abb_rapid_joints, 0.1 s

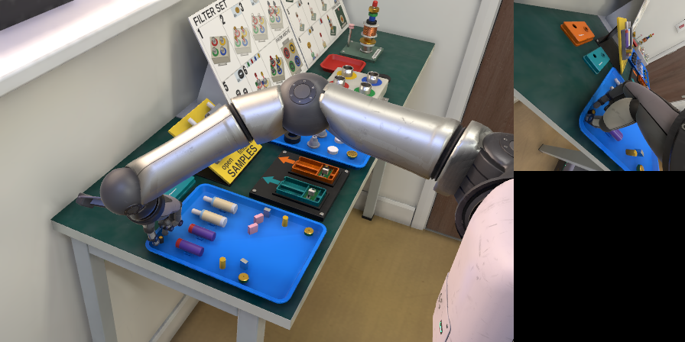R joints 98 18 50 62 -89 -90 141, 572 -196 19, 0 0 -100, -18 -98 0, 8, tips 13 25 104, 13 54 106, 6 36 63, -8 34 56. Torso joints 728. Base. Camera 259 443 697, 17 -78 -60, -96 -26 6
MoveAbsJ [98.1,18.2,50.2,62.0,-88.6,-90.0,140.9], vmax, fine, tool0;
g_MoveTo 7.6;
Set_thumb [13.0,25.1,104.4];
Set_index [12.7,54.2,105.7];
Set_middle [5.6,36.3,62.5];
Set_ring [-8.2,33.6,55.6];
Set_torso [728.2];
Set_base [0.0,0.0,0.0];

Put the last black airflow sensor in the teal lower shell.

MoveAbsJ [98.1,18.2,50.2,62.1,-88.6,-89.9,141.0], vmax, fine, tool0;
g_MoveTo 6.1;
Set_thumb [13.0,27.5,104.4];
Set_index [13.2,51.1,105.7];
Set_middle [5.5,36.2,62.5];
Set_ring [-8.2,33.6,55.7];
Set_base [-0.1,-0.2,0.0];
